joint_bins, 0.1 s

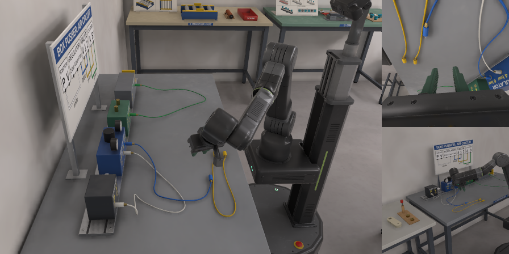R joints -58 39 64 -27 100 130, 457 340 125, 19 -54 -82, 95 32 0, 29. Torso joints 278. Base. Camera 559 1241 791, -7 -84 -53, -100 6 3

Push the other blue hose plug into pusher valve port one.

126 131 125 135 133 142 68 128 128 128 128
